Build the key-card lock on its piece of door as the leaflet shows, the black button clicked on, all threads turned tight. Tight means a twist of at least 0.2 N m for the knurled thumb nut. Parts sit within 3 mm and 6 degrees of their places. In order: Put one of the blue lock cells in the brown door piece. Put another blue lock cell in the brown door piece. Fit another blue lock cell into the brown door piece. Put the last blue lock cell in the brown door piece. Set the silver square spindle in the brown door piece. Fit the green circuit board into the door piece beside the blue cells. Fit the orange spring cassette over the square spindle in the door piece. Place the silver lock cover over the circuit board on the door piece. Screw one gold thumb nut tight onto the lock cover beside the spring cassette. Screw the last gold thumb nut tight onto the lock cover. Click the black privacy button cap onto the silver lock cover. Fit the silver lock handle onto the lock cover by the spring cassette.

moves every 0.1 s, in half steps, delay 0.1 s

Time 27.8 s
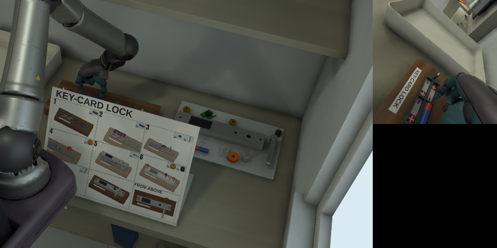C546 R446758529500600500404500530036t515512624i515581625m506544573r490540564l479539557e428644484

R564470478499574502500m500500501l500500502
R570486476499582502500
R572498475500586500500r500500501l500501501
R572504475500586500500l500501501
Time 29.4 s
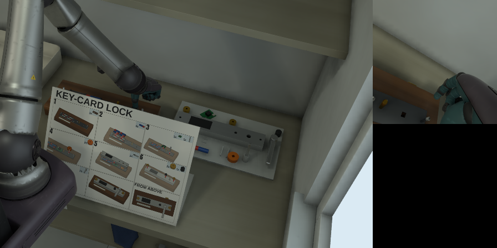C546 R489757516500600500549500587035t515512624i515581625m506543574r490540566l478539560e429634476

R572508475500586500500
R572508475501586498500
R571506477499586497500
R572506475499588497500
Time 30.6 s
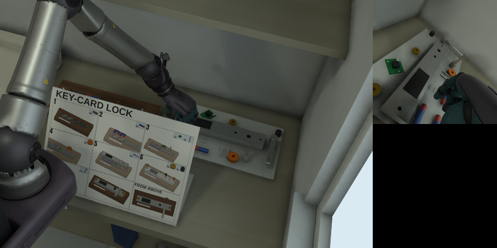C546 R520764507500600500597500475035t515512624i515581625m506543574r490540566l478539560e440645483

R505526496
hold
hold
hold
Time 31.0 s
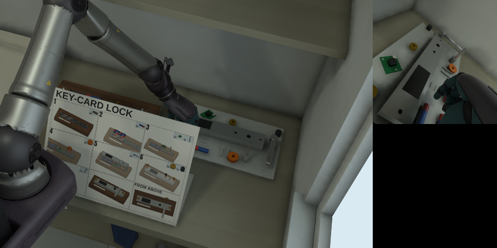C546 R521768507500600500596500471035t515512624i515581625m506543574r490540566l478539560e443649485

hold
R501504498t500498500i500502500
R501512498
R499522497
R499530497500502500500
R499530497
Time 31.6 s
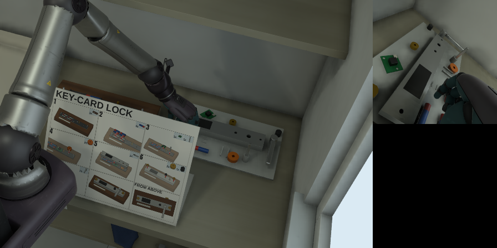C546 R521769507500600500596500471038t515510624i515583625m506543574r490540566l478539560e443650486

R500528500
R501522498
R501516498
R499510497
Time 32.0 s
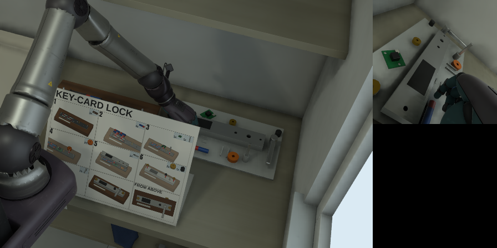C546 R521774507500600500595500470038t515510624i515583625m506543574r490540566l478539560e443654488

hold
hold
hold
R501498498
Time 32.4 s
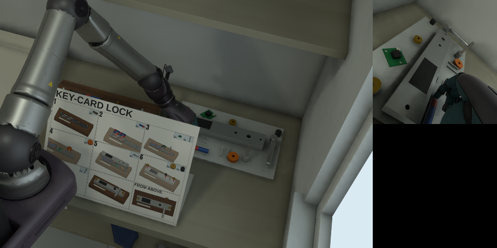C546 R521775507500600500595500470038t515510624i515583625m506543574r490540566l478539560e443655488

hold
Rt500506500i500494500
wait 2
Rt500504500i500495500
Rt500501500i500498500
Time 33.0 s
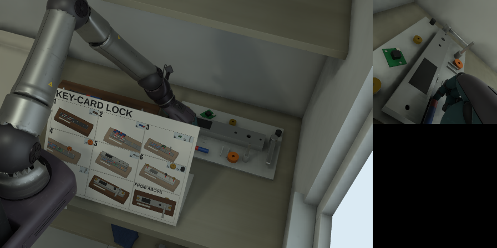C546 R521775507500600500595500470031t515515624i515578625m506543574r490540566l478539560e443655488

Rt501505500i501494500m500500498r500500498l500500499
Rt501510499i501490499m500500497r500500497l501500497
Rt500511499i501489499m500500497
R499496497t500513498i501488498m500500497r500500497l501501497
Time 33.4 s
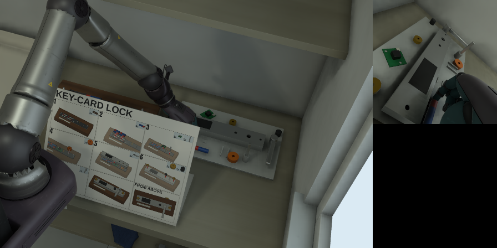C546 R521775507500600500595500470029t515516624i515576625m506544572r490540564l479539558e443655488

R499474497i501488498m500500497r500500497
R498446499t501513498m500500497r500500497l500500498
R490408501m500500497r500500497l500500498
R475386505
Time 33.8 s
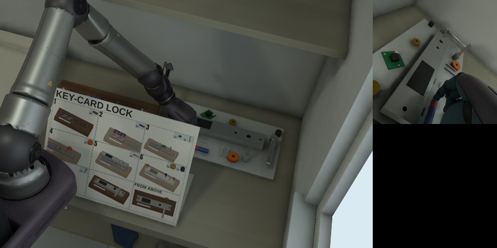C546 R521771507500600500595500470028t515516624i515576625m506544568r490540561l479540555e443653487

R437392511m500500497r500501497l500501498
R401416519e430428462
R371448528500498500500m500500497l500501498e415448472
R356470531m500501498r499501498
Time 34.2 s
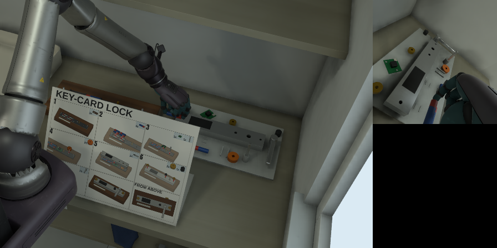C546 R511756509500600500595500470028t515516624i515576625m506544565r490541558l479541553e436640481

R350482533
R349486532
R349488532m500501499r500502499l500501499
R349488532
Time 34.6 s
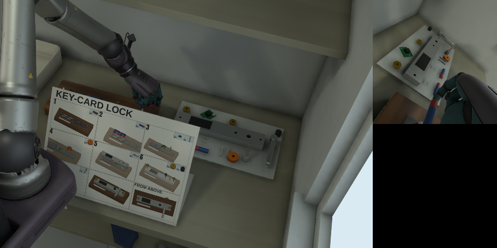C546 R488752514501600500596500471029t515516624i515576625m506545563r490542556l478541551e421635478

R349488532
R349488532499498502500e434492478
R349492532e438496480
R354496530e442502485
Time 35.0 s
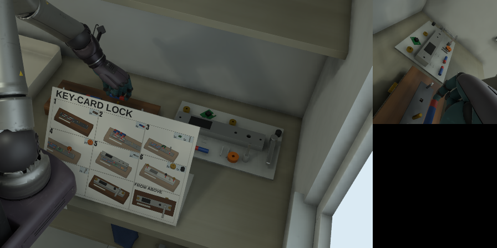C546 R465751520500600500596500471029t515516624i515576625m506545563r490543556l478542551e408634474

R378516525e448516499
R406538518e458530514
R444550511
R473548504
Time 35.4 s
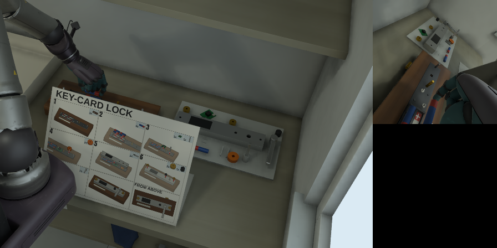C546 R446754524500600500596500472029t515516624i515576625m506545563r490543556l478542551e400635473

R491532500
hold
hold
hold
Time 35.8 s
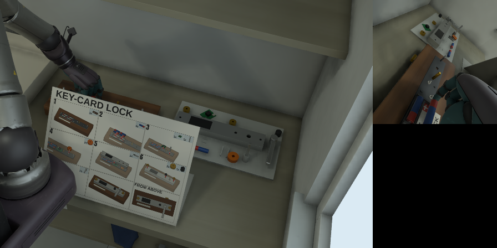C546 R444759524500600500596500472029t515516624i515576625m506545563r490543556l478542551e398639476

hold
R502502496501500498500
R501506498
R501510498500498496500
R501514498
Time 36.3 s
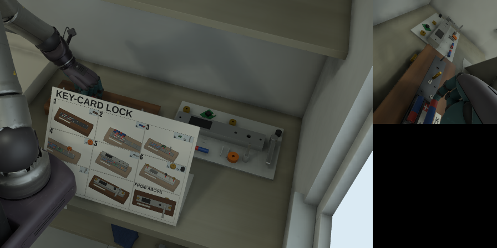C546 R444760524500600500596500472029t515516624i515576625m506545563r490543556l478542551e397640476

R502514496
R502514496499498497500
R501510498
R501508498
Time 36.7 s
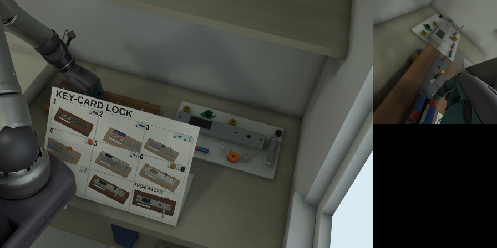C546 R444762524502600499596498473029t515516624i515576625m506545563r490543556l478542551e396642478

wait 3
Rt501509499i501491499
Rt500503500i500497500
Rt500499500i500501500
Rt500497500i500503500
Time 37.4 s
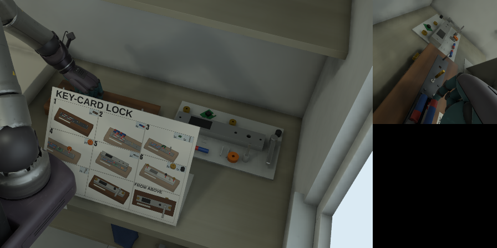C546 R444763524503600499596497473030t515516624i515577626m506545563r490543556l478542551e396643478

Rt500496500i500504500
hold
hold
Rm500499505r500499502l500499501
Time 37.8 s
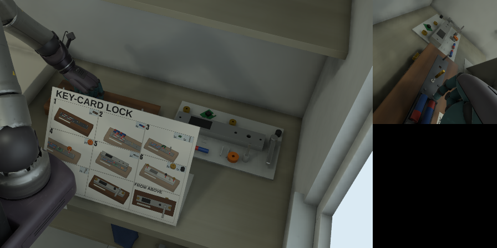C546 R444763524503600499596497473036t515512624i515581626m506545563r490543556l478542551e396643478

R501494498m500499506r500498506l501498505
R501474498m500500506r500498504l500498504
R506450494500504500500m500500506r500497504l501498506
R528432478502518501500m500499505r500499505
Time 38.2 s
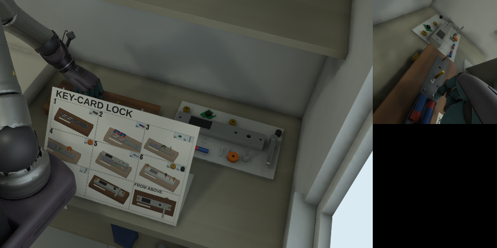C546 R444761525503600499596497473036t515512624i515581626m506545569r490541560l478540555e396642478

R556430460502538501500m500499504l501499504
R589450441502558501500r500501503
R610474427501572503500l500500501
R622494421501578503500r500500501
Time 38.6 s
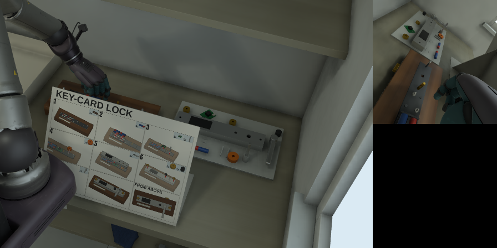C546 R452752519502600500589498455036t515511624i515581626m506544574r490540565l479539559e400636474

R628502419501582503500e586512530
R630506423502584501500e596520533
R634508429502584501500
R637510440502584501500
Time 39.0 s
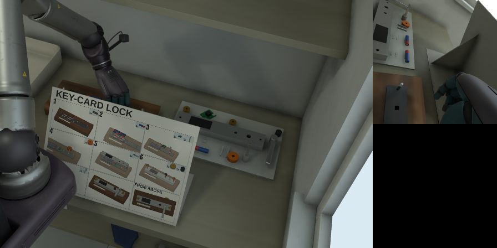C546 R472752507501600500561499421036t515511624i515581626m506544574r490540566l479539559e412637478

R640510451501584503500
R644510462499584502500
R645510467500584500500
R646516474500584500500
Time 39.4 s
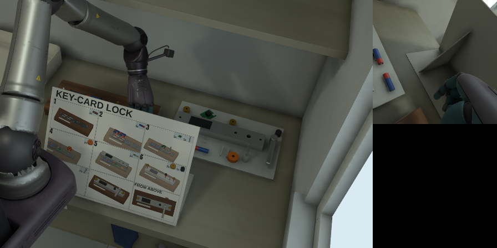C546 R494754500500600500520500402036t515511624i515581626m506544574r490540566l479539559e430644484

R640524476500582500500
R615544480502566501500
R582564483502546501500
R544568490502526501500
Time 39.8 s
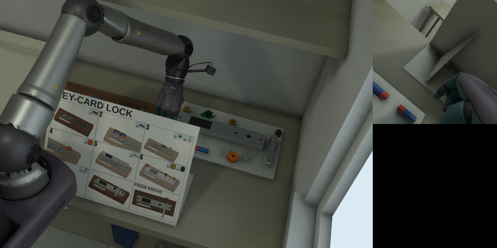C546 R514758497500600499479499402036t515511624i515581626m506544574r490540566l479539559e451657487

R519560494
R505540498501504498500
hold
hold
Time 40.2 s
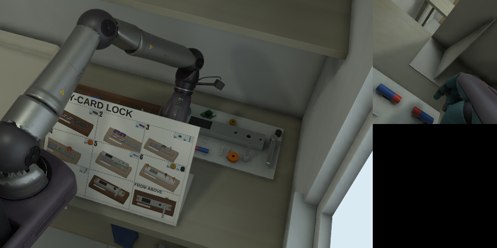C546 R518767496500600500471500404036t515511624i515581626m506544574r490540566l479539559e460667487

hold
hold
R499500497t500506500i500494500
R499502497t500512500i500488500
Rt500512500i500488500
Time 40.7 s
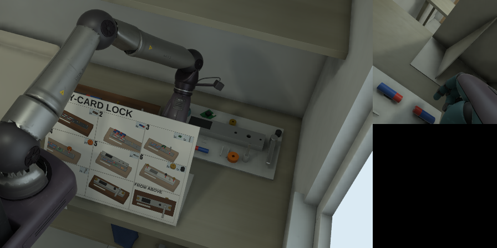C546 R518768496500600500471500404031t515514624i515578626m506544574r490540566l479539559e459667488

R499504497t500511500i500494500
R499504497t500503500i500494500
R499504497t500503500
R499504497i500496499
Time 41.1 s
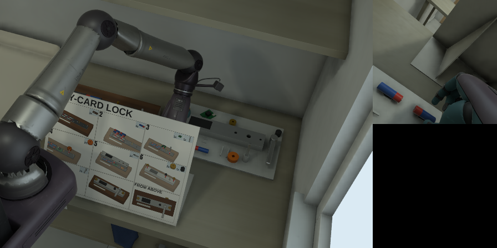C546 R518769496500600500472500404015t515525625i515568626m506543574r490540566l479539559e459668488

R499504497t501507498i501492498m500500499r500500499l500501499
R499510497t500502500i500499500m500500501r500500501l501500500
R499518497m500500501
R499526497r500500501l500500501
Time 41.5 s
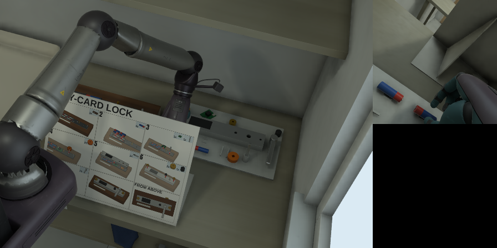C546 R518770496500600500472500404009t515529624i515563625m506543574r490540566l479539559e460668488

R499530497
R499528497
R499522497
hold
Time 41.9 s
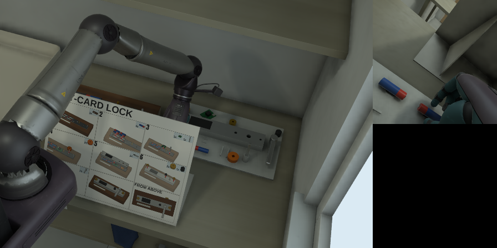C546 R518774496500600500472500404011t515528625i515565626m506543574r490540566l478539560e460671488

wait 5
R498500499
hold
hold
Rt500506500i501494500
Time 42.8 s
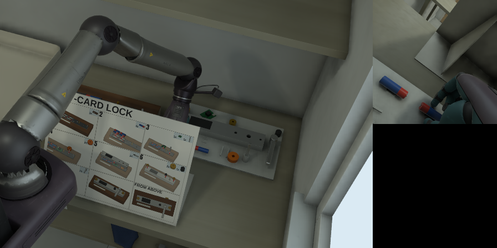C546 R518776496500600500472500404011t515528625i515565626m506543574r490540566l478539560e461672489

hold
Rt500506500i501494500
Rt500505500i500494500
Rt500503500i500499500
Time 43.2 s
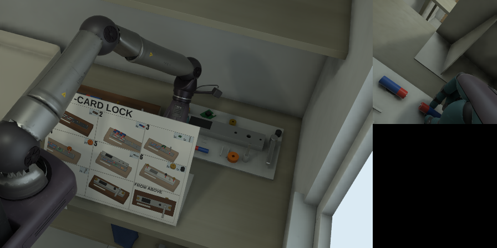C546 R518775496500600500472500404003t515533625i516561626m506543574r490540566l478539560e461672489

Rt500504498i500494498m500500499r500500499l500500499
Rt501509497i502490496m500500497r500500497l500500497
Rt501511496i502487495l501500497
Rm500500497r500500497
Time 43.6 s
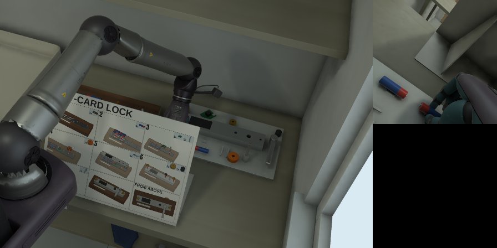C546 R518776496500600500472500404002t515535624i516559626m506544573r490540565l478539558e461672489

Rt501512496i502488496m500500497r500500497l501501497
Rm500500497r500500497
Rm500500497r500500497
R499486497t501511497m500500497r500500497l500500498
R499462497
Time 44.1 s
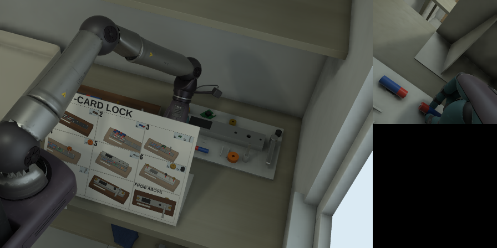C546 R518776496500600500472500404001t515535624i516559626m506544569r490540561l479540555e461672489

R496430500500496500500m500500497r500501497l500500498
R488398501500484500500
R475394505500466500500m500500497l500501498
R460410506500446500500
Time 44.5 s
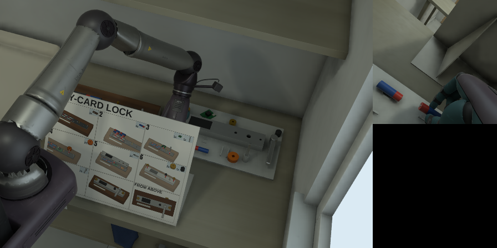C546 R518768496500600500474500404001t515535624i516559626m506544565r490541557l479540552e458666488

R447440510500430500500m500501498r499501499l500501499
R441462512500420500500
R439478512498416499500e409432487
R437486511498414499500r500502499e415436481
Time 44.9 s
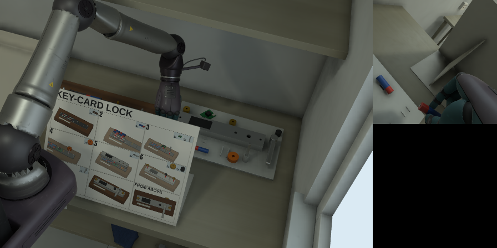C546 R511756498500600501506501400002t515535624i516559626m506545563r490541556l478541551e445653487

R437490511500414500500e417442478
R437492511499414502500e418446474
R439492512500414500500e422450472
R439494512500414500500e429452468
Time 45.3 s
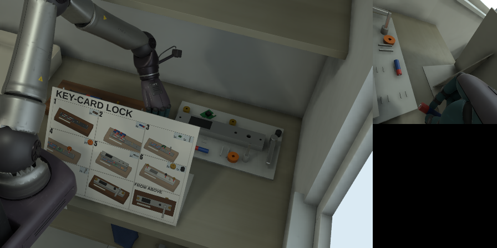C546 R501754500500600500550500413002t515535624i516559626m506545563r490543556l478541551e432643484

R439494512500414500500e433454464
R437496511500414500500e437458461
R437494511500414500500
R437494511500414500500
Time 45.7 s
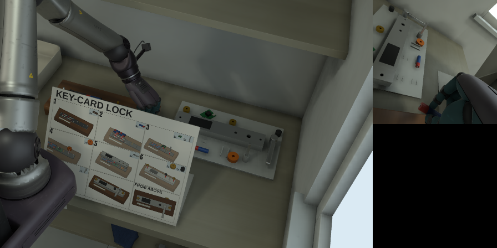C546 R492753502500600500583500444002t515535624i516559626m506545563r490543556l478541551e421636478

R436494513500414500500
R435494515500416500500
R430494519500416500500
R428494525500416500500
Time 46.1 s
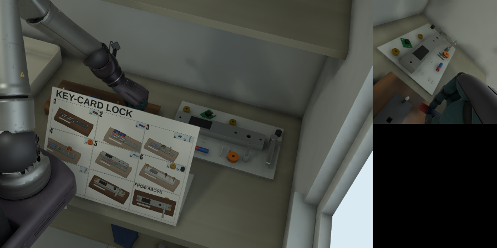C546 R482753504500600500599500488002t515535624i516559626m506545563r490543556l478541551e412631472

R423494529502414501500
R415492536502414501500
R406492544502414501500
R393490558500414500500
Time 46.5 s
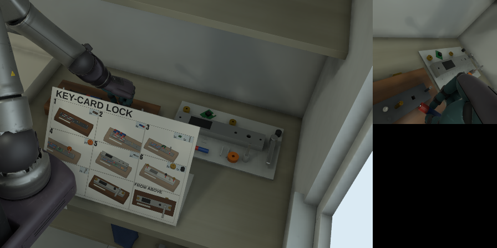C546 R470752509500600500594500533002t515535624i516559626m506545563r490543556l478541551e402629468

R386490568500414500500
R379488576500414500500e456504481
R376490578502416501500e464506487
R374494582502416501500e471510495
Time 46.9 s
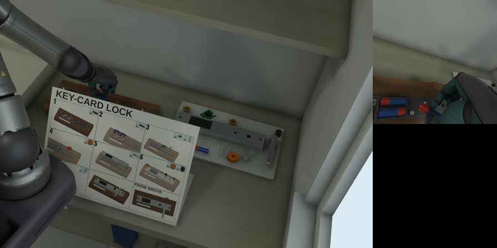C546 R453750519500600500570500571002t515535624i516559626m506545563r490543556l478541551e393630464

R388512573501424503500e469526511
R412536557500440500500e461550529
R443552535499460502500e457564538
R471554516e459564537
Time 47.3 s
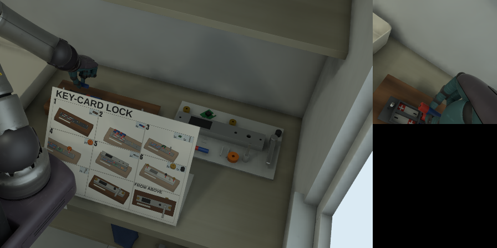C546 R435752531500600500535500594002t515535624i516559626m506545563r490543556l478541551e388633465

R488542505502492501500e470550527
Re483530516
hold
hold
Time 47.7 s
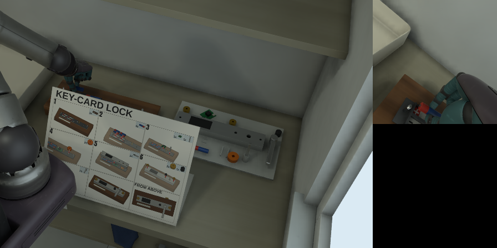C546 R431759534500600500526500597002t515535624i516559626m506545563r490543556l478541551e382641469

hold
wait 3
R504498497
hold
hold
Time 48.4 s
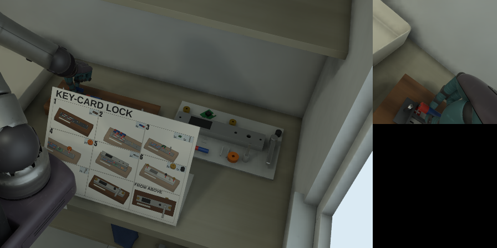C546 R431759533500600500526500596002t515535624i516559626m506545563r490543556l478541551e382642470

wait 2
R499502497500502500500
R501504498
R501510498500506500500
R502512496
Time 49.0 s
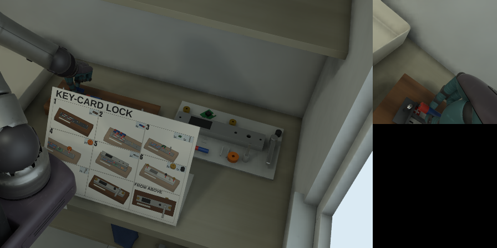C546 R432760533500600500527500596002t515535624i516559626m506545563r490543556l478541551e382642470

R502514496498506499500
R500514496
R501510498
R501508498
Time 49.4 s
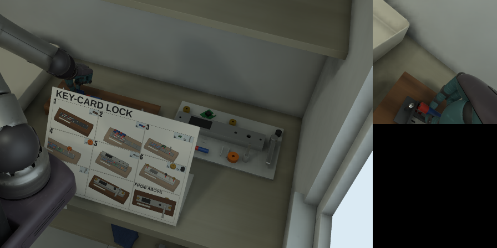C546 R432762533500600499530500595002t515535624i516559626m506545563r490543556l478541551e381644471

R501504498
Rt502512496
hold
hold
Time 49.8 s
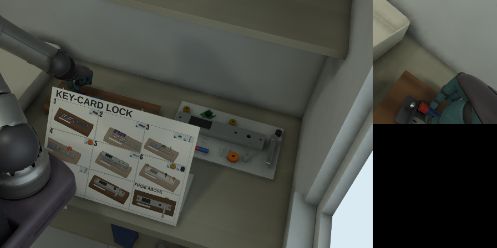C546 R432763533500600499530501595002t515535624i516559626m506545563r490543556l478541551e381645472

Rt502508497i501491497
Rt500503499i500497499
Rt500499500i500501500
Rt500497500i500503500
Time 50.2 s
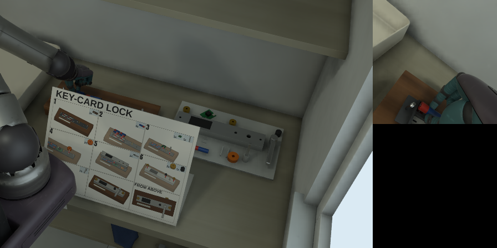C546 R432763533500600499530501595002t516535624i516559626m507545563r490543556l478541551e381645472

hold
Rt500498500i500502500
R501494498m500499505r500498504l500500503
R501472498m500499504l500499503
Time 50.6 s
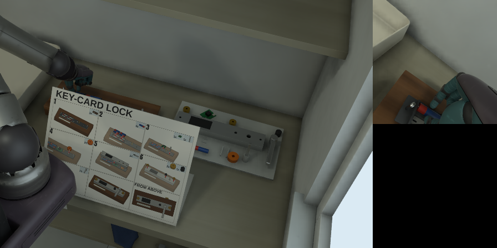C546 R432763533501600499530501595007t515532624i516562626m507545563r490543556l478541551e381645472

R505448496503504499500i499500500m500499507r500498507l501498506e522450471
R523430483503520499500l500499504e537428456
R547428468502542501500m500501504r500500504e549420451
R570446454500562500500m500500502r500500502l500500502
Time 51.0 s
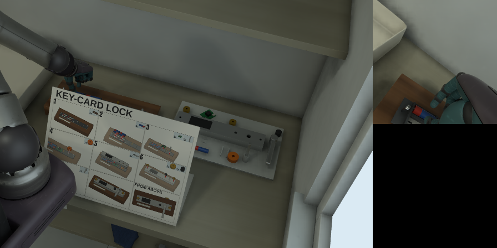C546 R433758533501600500532500595007t515531624i515563626m507543570r490540562l478540556e384639468

R588470447500576500500m500500502r500500502
R595490442500584500500m500500502r500500502
R596502440500588500500m500500502l501500501
R597504439500588500500
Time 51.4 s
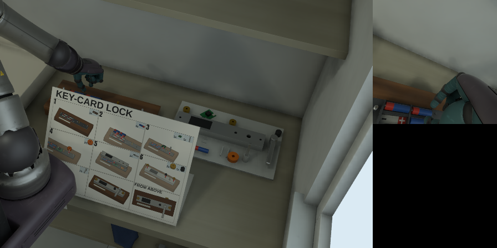C546 R444751526500600500563500577007t515531624i515563626m507544572r490541565l478540558e391630464

R598506437500588500500
R597506439500588500500
R597508439500588500500l500499501e557504529
R597508439500588500500
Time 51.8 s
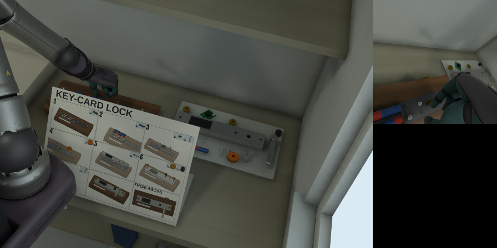C546 R459752517500600500592500540007t515531624i515563626m507544574r490541566l479540559e398629466

R599508440500588500500
R598506444500588500500
R601508448500588500500
R601508452500588500500
